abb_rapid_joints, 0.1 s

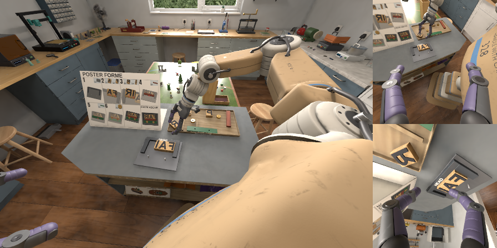R joints 103 60 -114 109 -47 7 -15, 425 -273 98, 25 42 -88, -91 42 -6, 59, tips 0 -38 146, 0 38 146. L joints 96 52 -45 144 -64 23 -135, 261 86 347, 13 -77 -63, -95 -28 16, 126, tips 0 75 146, 0 -74 147. Torso joints 516. Base. Head -42 47. Camera 78 -55 546, 51 -46 -73, -67 -74 0
T_ROB_R: MoveAbsJ [103.5,59.7,-113.8,109.4,-47.0,6.5,-15.5], vmax, fine, tool0;
T_ROB_R: g_MoveTo 59.0;
T_ROB_R: Set_thumb [0.0,-37.9,145.7];
T_ROB_R: Set_index [0.0,37.6,146.3];
T_ROB_L: MoveAbsJ [96.0,51.6,-44.5,144.1,-64.1,23.1,-134.6], vmax, fine, tool0;
T_ROB_L: g_MoveTo 126.1;
T_ROB_L: Set_thumb [0.0,74.6,146.0];
T_ROB_L: Set_index [0.0,-74.1,146.5];
Set_torso [516.5];
Set_base [0.0,0.0,0.0];
Set_head [-42.0,46.8];

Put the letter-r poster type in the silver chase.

T_ROB_R: MoveAbsJ [102.6,56.2,-116.2,92.4,-48.2,21.4,-33.8], vmax, fine, tool0;
T_ROB_R: g_MoveTo 59.3;
T_ROB_R: Set_thumb [0.0,-38.6,145.8];
T_ROB_R: Set_index [0.0,38.7,146.3];
T_ROB_L: MoveAbsJ [96.0,51.6,-44.6,144.1,-64.1,23.1,-134.7], vmax, fine, tool0;
Set_base [0.1,0.0,0.0];
